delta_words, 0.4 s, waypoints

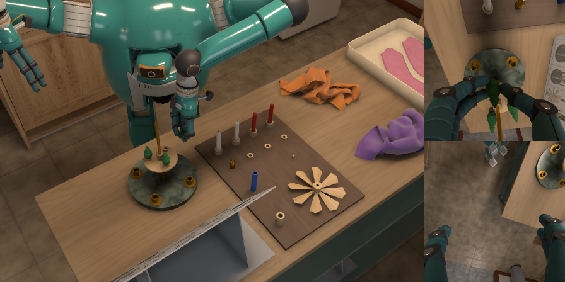R -492 745 901, 0 100 0, 84 0 -55, 126, tips 0 -75 146, 12 74 147, -12 74 147. L -83 946 878, -11 99 -11, 43 -5 -90, 14, tips 0 16 145, 12 -16 146, -12 -15 146. Base. Camera 1115, 0 74 67, 100 0 0

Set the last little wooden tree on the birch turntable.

R right 0 L left 48 down 6 near 16 ccw 4 close 14t500491496i500507498m500508497 B500500500
